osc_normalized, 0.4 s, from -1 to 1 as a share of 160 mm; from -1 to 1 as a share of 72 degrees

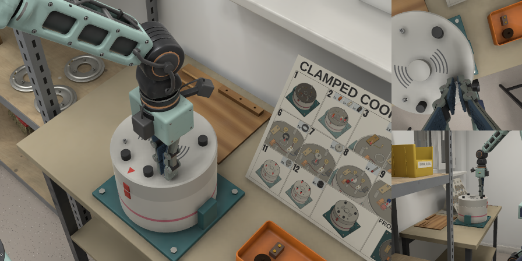R 410 -72 920, 0 0 -100, 4 -100 0, 7. Base. Camera 43 -602 1754, 42 51 -75, 76 -65 -2

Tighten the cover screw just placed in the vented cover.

[0.001, -0.003, 0.003, -0.003, 0.002, 0.389, 0.67, 0.000, 0.000, 0.000]
